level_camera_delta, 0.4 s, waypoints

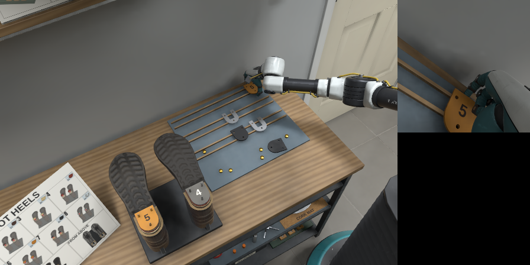R 147 1156 1073, 0 100 -1, -48 1 88, 45, tips 14 5 122, 15 88 123, 6 43 75, -10 40 66, -21 39 59. Base. Camera 1956, -6 81 59, 100 7 0

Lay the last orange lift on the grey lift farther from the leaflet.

R500500500501500500494t501504494i500496493m500500500r500500500l499500500 B500500500
